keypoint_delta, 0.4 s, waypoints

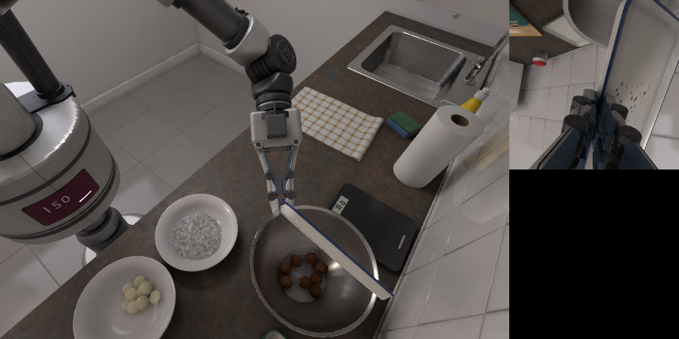R 62 388 209, 9 45 -89, 99 -13 3, 6. Camera 663, 3 81 58, 100 -4 0

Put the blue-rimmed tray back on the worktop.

R430497541599536548584526557
